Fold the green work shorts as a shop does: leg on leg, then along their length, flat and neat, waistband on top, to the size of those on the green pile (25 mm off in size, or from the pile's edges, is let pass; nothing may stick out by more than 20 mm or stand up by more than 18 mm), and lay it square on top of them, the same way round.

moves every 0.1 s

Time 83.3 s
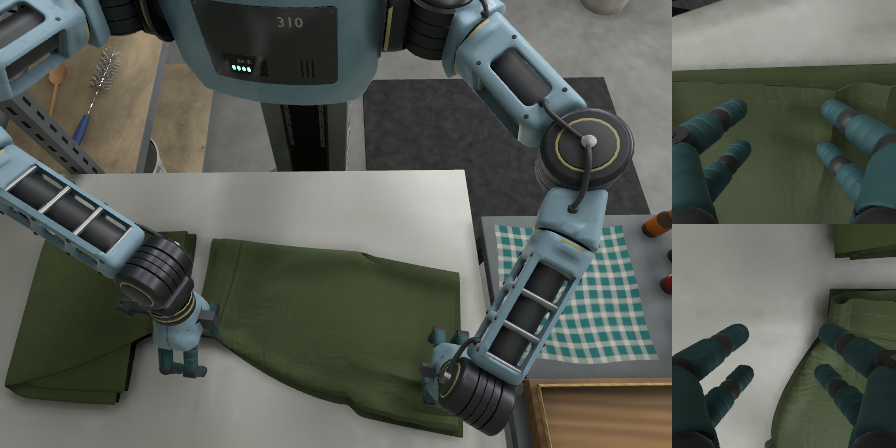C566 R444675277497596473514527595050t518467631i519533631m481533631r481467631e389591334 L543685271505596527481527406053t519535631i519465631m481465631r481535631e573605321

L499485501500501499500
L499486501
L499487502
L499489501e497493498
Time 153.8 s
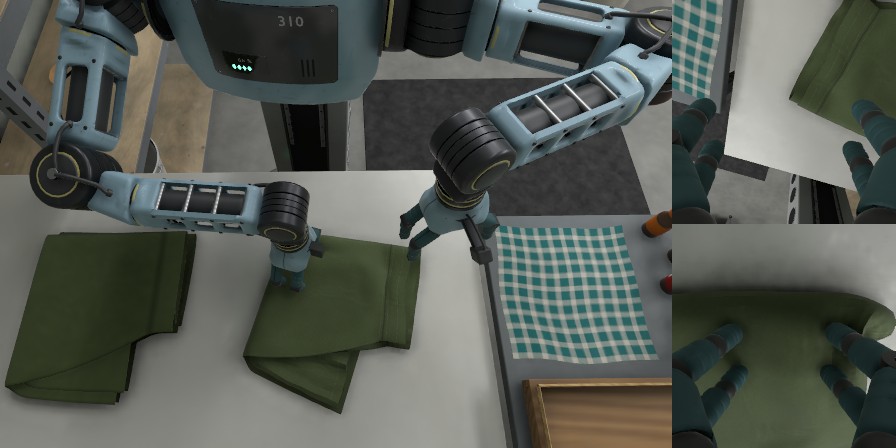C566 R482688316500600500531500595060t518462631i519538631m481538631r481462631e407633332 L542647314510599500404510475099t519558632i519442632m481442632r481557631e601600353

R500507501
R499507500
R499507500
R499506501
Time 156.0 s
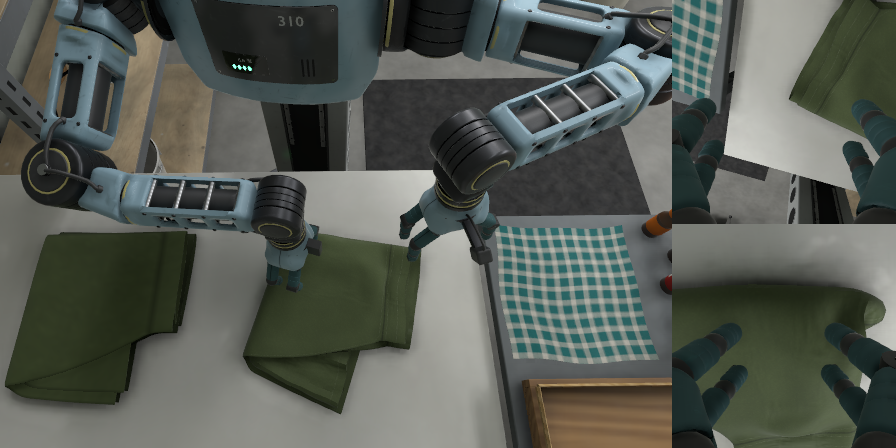C566 R481680313500600500531500595060t519462631i519538631m481538631r481462631e407629330 L542647314510599500404510475099t519558632i519442632m481442632r481557631e601600353

R485493459
R485496459
R486499462
R488501467
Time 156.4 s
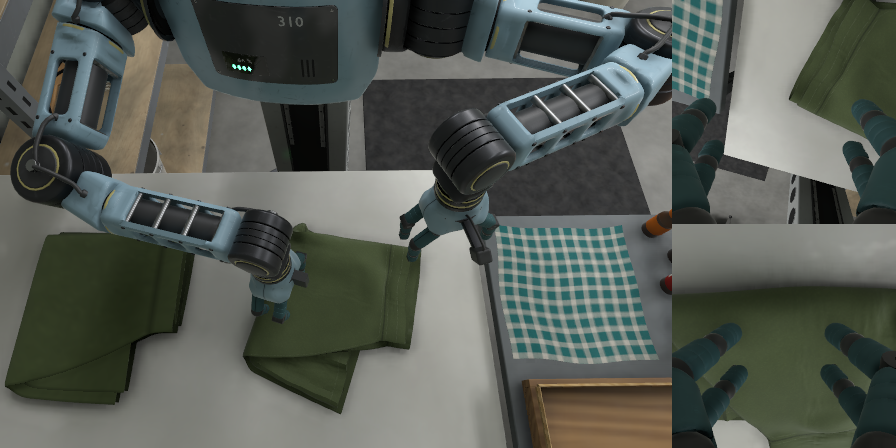C566 R476678300500600501531499595060t519462631i519538631m481538631r481462631e406626330 L541647313510599500404510475099t519558632i519442632m481442632r481557631e601600353

R490503470
R491504474
R492505478
R493505481
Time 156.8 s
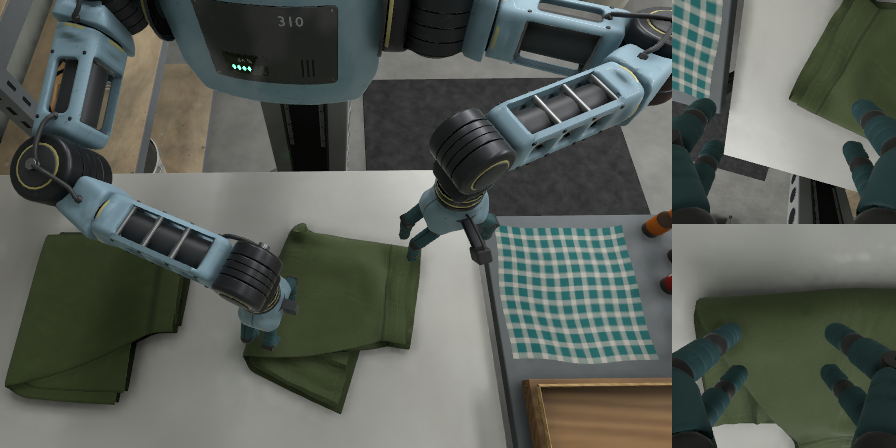C566 R473680290500600501531499595060t519462631i519538631m481538631r481462631e407625329 L542647313510599500404510475099t519558632i519442632m481442632r481557631e601600353

R494505486
hold
hold
hold
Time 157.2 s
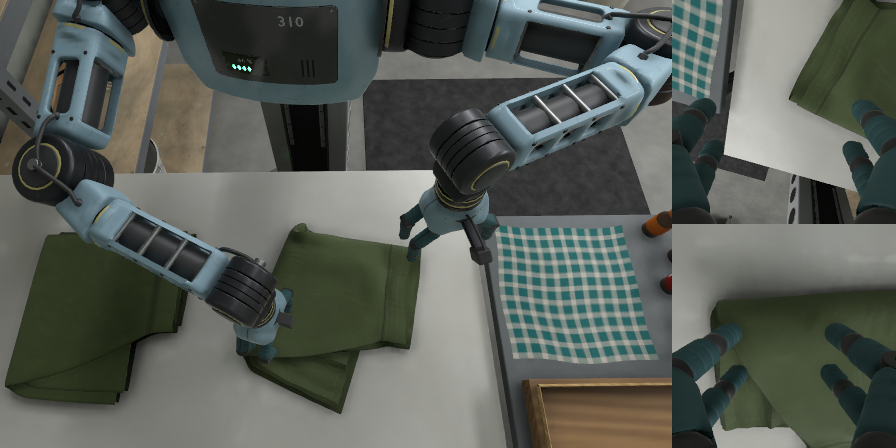C566 R471681286500600500531500595060t519462631i519538631m481538631r481462631e407625329 L541647314510599500404510475099t519558632i519442632m481442632r481557631e601600353

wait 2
R498501502
R496502503
R495503503
R495503503500500501500
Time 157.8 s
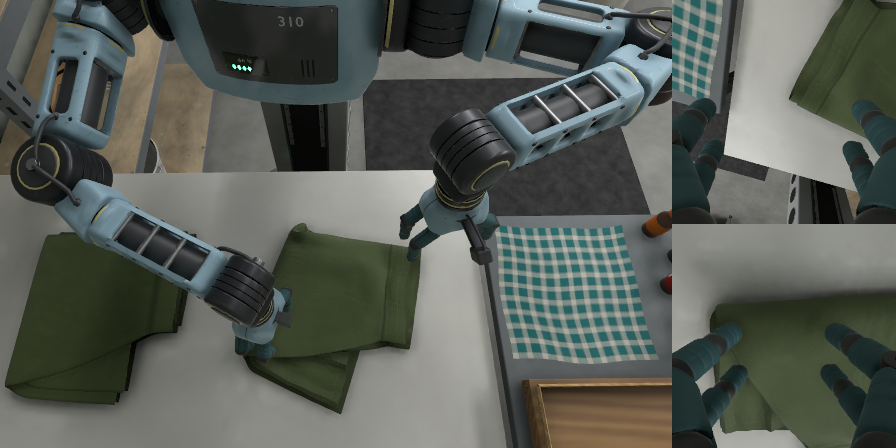C566 R471682287500600500531500595060t519462631i519538631m481538631r481462631e406625329 L542647313510599500404510475099t519558632i519442632m481442632r481557631e601600353

R495504503
R496504503
R497505503
R497506502
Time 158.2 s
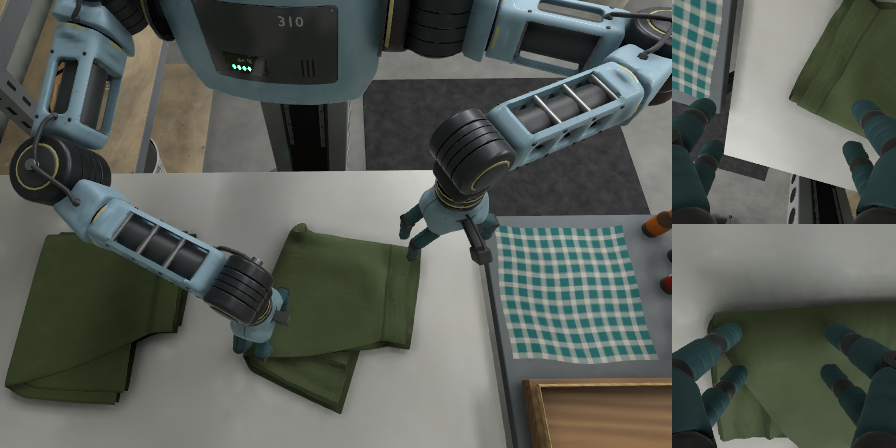C566 R470683288499600500531500595060t519462631i519538631m481538631r481462631e406626330 L542647313510599500404510475099t519558632i519442632m481442632r481557631e601600353

R497506502
R497507502
R498507502
R499507502
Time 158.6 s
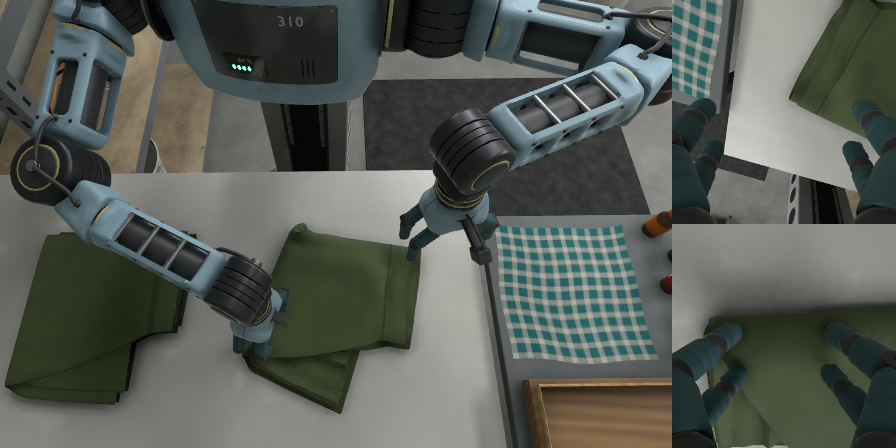C566 R469686288499600500531500595060t519462631i519538631m481538631r481462631e405627330 L541647313510599500404510475099t519558632i519442632m481442632r481557631e601600353

R499507501
R499506501
R499506501
R499506501
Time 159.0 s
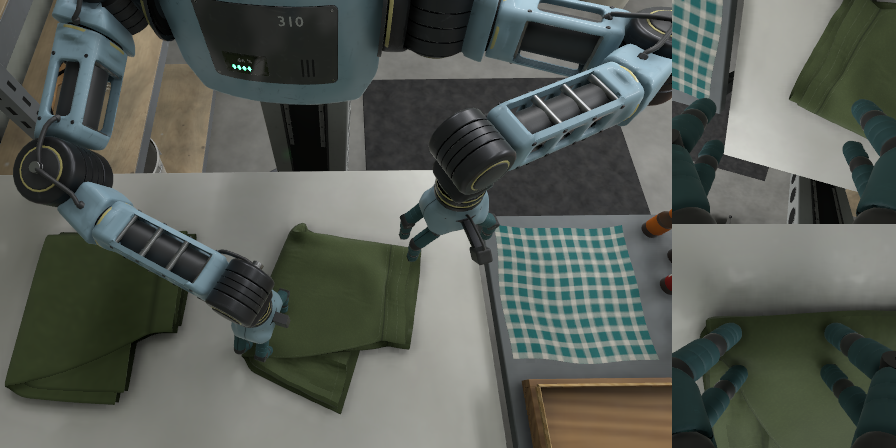C566 R469688288499600500531500595060t519461631i519538631m481538631r481462631e406628330 L542647313510599500404510475099t519558632i519442632m481442632r481557631e601600353

R499507501t499501499
R499507501
R499508501
R499507501
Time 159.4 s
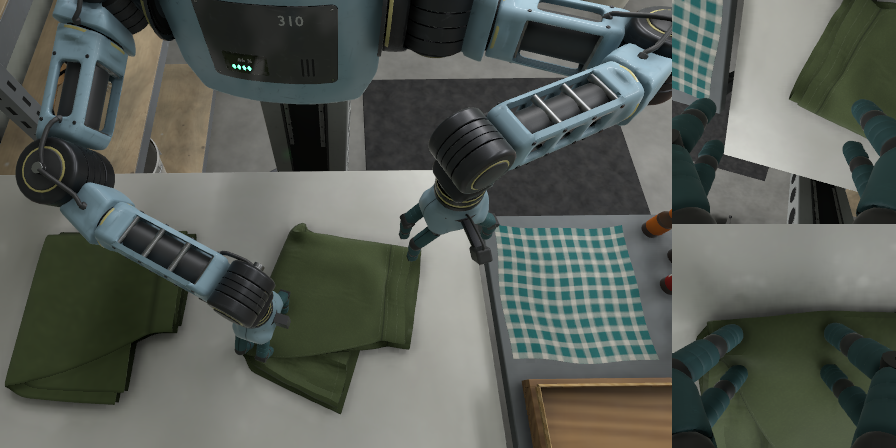C566 R469690288499600500531500595058t518463630i519537630m481538631r481462631e406629331 L541647314510599500404510475099t519558632i519442632m481442632r481557631e601600353

R499507501t500500501i500501501
Rt500499501
R499506501499501500500
Ri500502501r500501500
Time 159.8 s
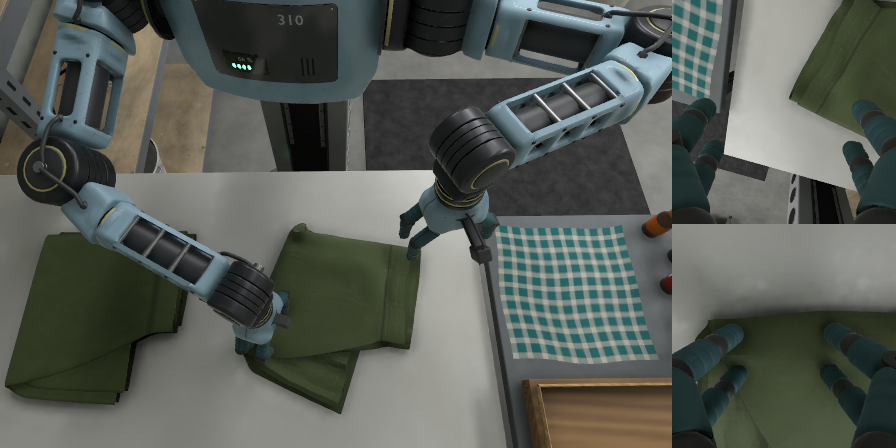C566 R469690288500600500531500595058t518463631i519537631m481538631r481462631e406629331 L541647314510599500404510475099t519558632i519442632m481442632r481557631e600600353

hold
Ri500503501
R499504501
R499500501m500501500r500501501
R499495501
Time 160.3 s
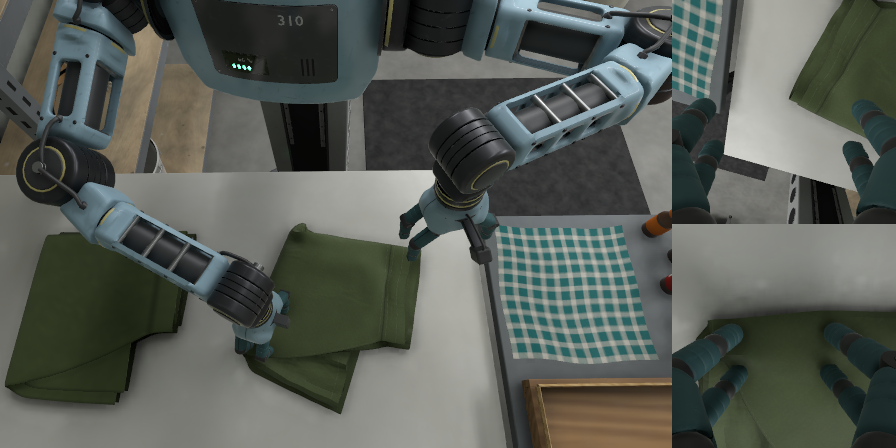C566 R469689288500600500532500595059t518462631i519537631m481538631r481462631e406629331 L541647314510599500404510475099t519558632i519442632m481442632r481557631e600600353

R500489501499499500500t501499500i500503501
R500484501i500503501
R500481502
R500482505i500499500r500499500
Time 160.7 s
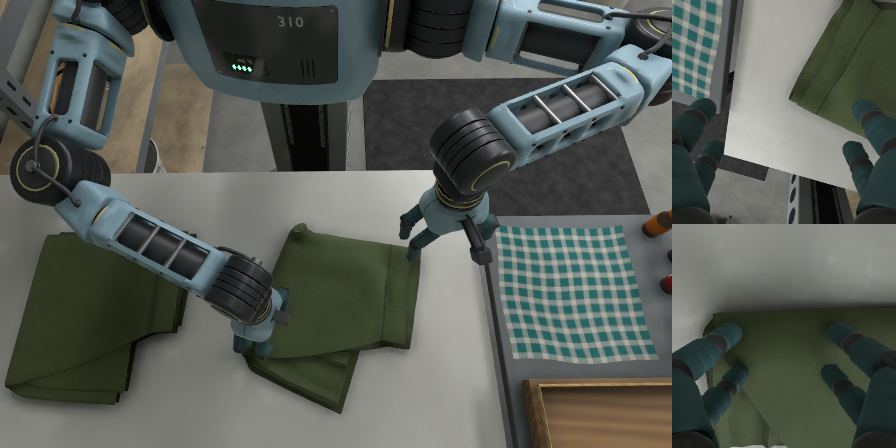C566 R469685288500600499531501595062t519462631i519540632m481538631r481463632e405627330 L542647313510599500404510475099t519558632i519442632m481442632r481557631e601600353

R502484513t499500500r500499499
R506486523i500498499
R511488537
R513491546
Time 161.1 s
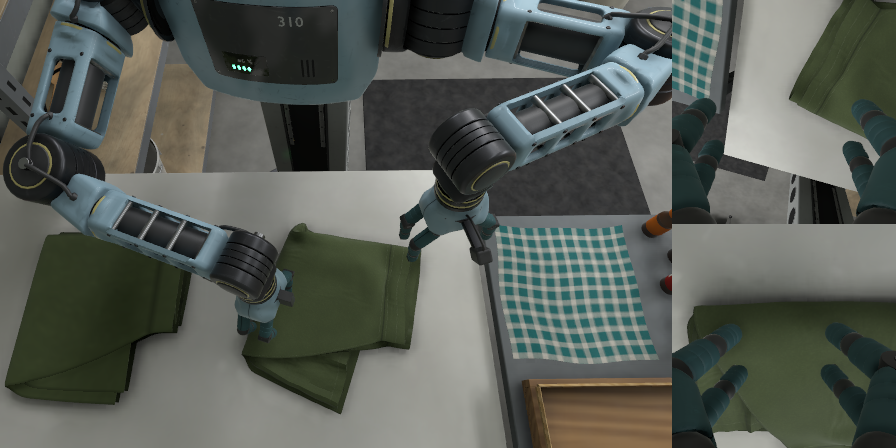C566 R472680296500600499531501595060t518462631i519538631m481538631r481462631e404626330 L541647313510599500404510475099t519558632i519442632m481442632r481557631e601600353

R514494548
R512497545
R511500539
R510503535
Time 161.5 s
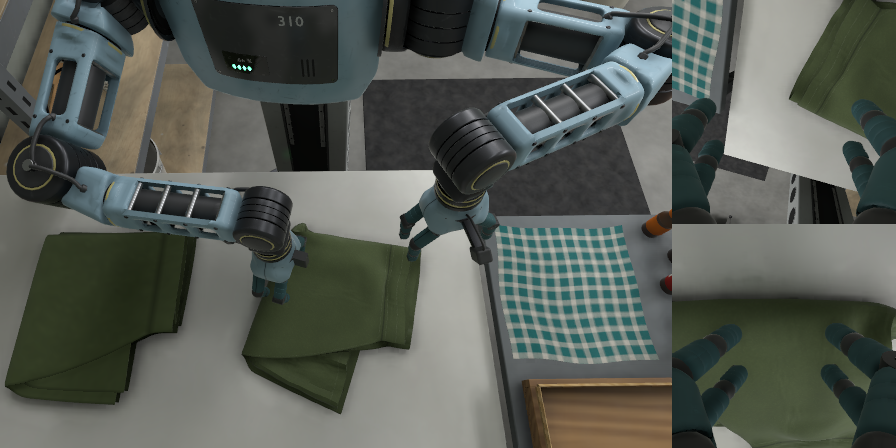C566 R477679310499600499531501595060t518462631i519538631m481538631r481462631e403628331 L542647314510599500404510475099t519558632i519442632m481442632r481557631e601600353

R508504530
R507505526
R506505522
R504505517
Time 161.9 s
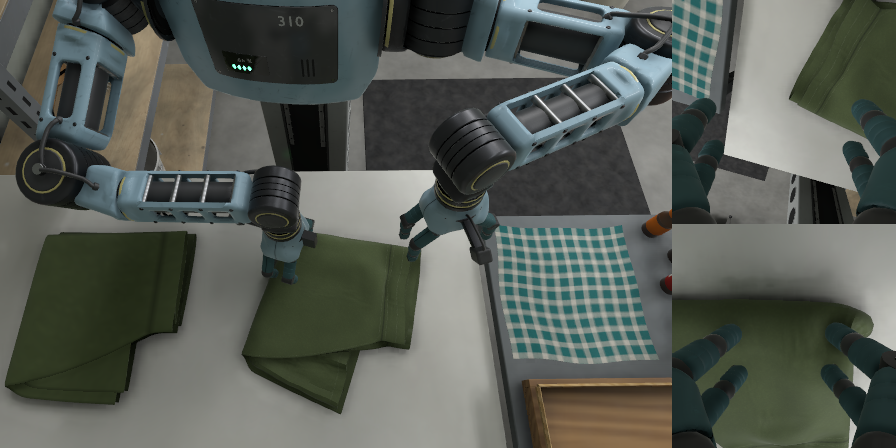C566 R480681318499600499531501595060t518462631i519538631m481538631r481462631e405630331 L542647314510599500404510475099t519558632i519442632m481442632r481557631e601600353

R502503511
R501501506
hold
hold
hold
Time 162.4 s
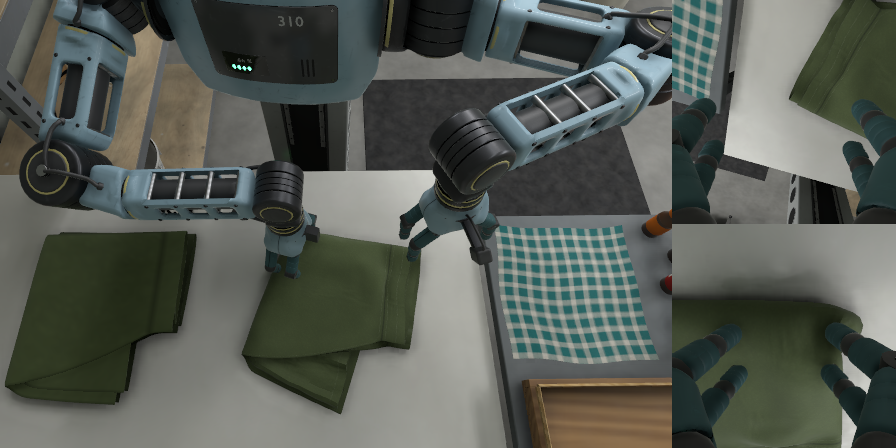C566 R481681320499600500531501595060t518462631i519538631m481538631r481462631e405631331 L541647313510599500404510475099t519558632i519442632m481442632r481557631e600600353

hold
R499500501
R498502501500500499500
R498504501
R497505501
R498506501
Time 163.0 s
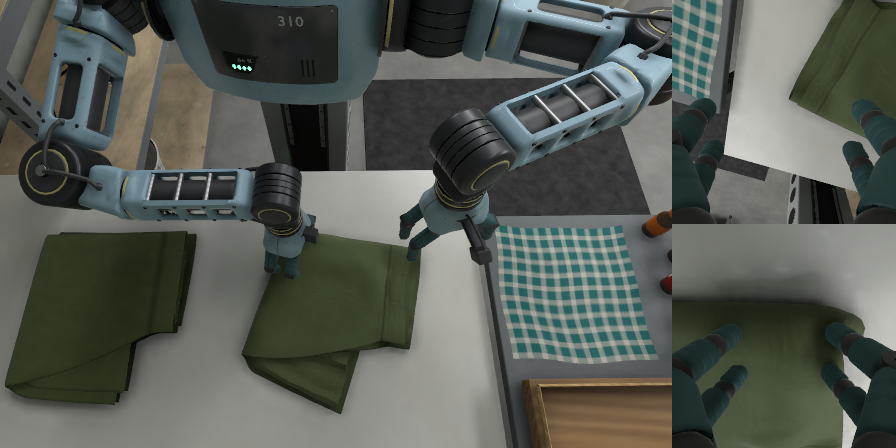C566 R480683320500600500531500595060t518462631i519538631m481538631r481462631e405631332 L541647313510599500404510475099t519558632i519442632m481442632r481557631e601600353

R498506501
R498506501
R498505500
R498505500
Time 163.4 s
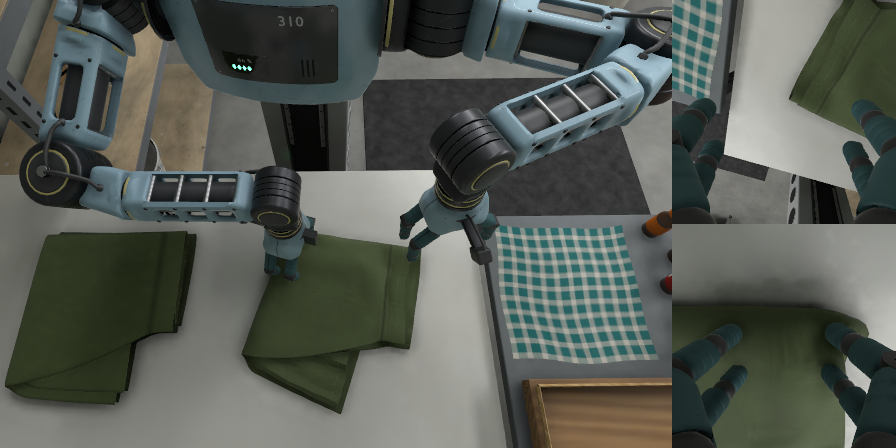C566 R480685320500600500531500595060t518462631i519538631m481538631r481462631e404632332 L542647313510599500404510475099t519558632i519442632m481442632r481557631e601600353

R498505501
R498505501
R498506501
R498506501
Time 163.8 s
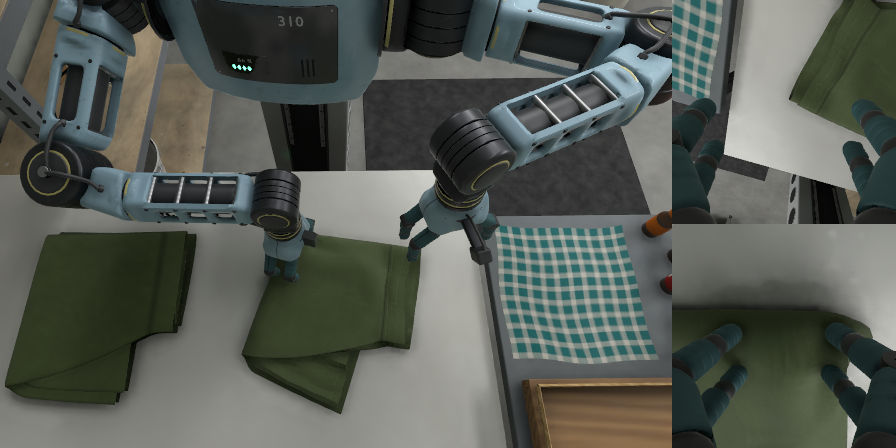C566 R480687320500600500531500595060t518462631i519538631m481538631r481462631e404633333 L542647314510599500404510475099t519558632i519442632m481442632r481557631e601600353

R498506501
R499506501
R499506501m500499500
R499506501
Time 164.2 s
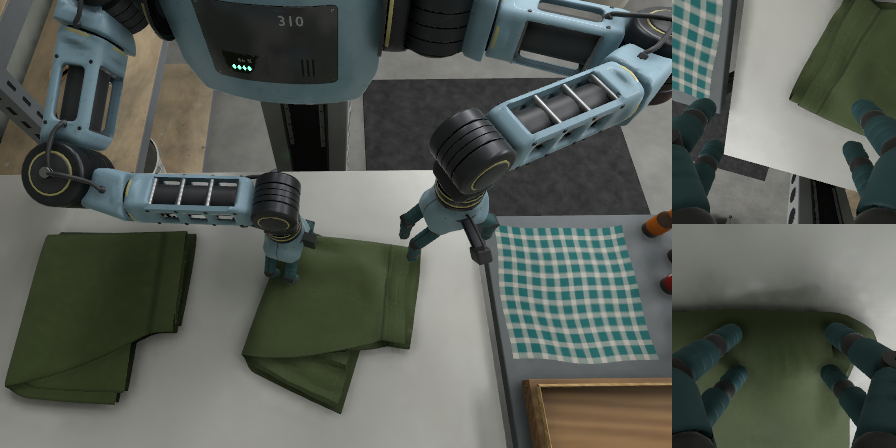C566 R480689320500600500531500595060t518462631i519538631m481538631r481462631e404633333 L542647314510599500404510475099t519558632i519442632m481442632r481557631e601600353

R498506501500500500500
R498507501
R498508502t501501500m500501500 L499499501
R498508502
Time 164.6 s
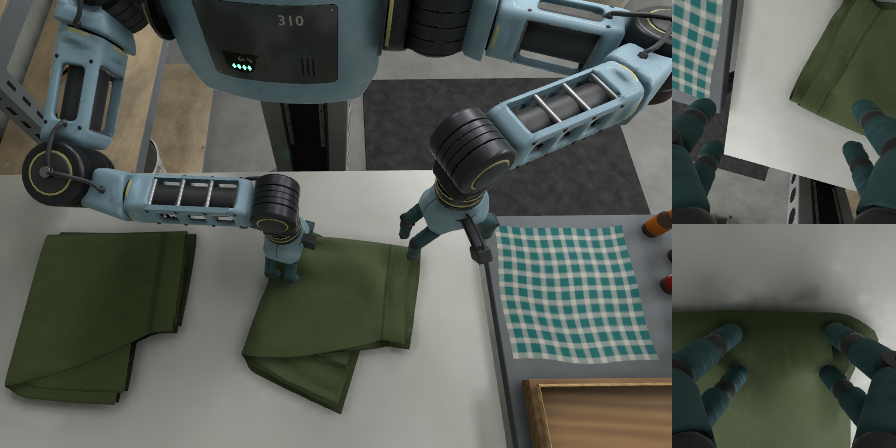C566 R479689320501600500531499595059t519462631i519538631m481537630r481462631e404634333 L542647314510599500404510475099t519558632i519442632m481442632r481557631e601600353

Rr500500501
hold
R499507501i500501501m500502502
hold
R499500500500500500500m500502502
R499500501m500503502
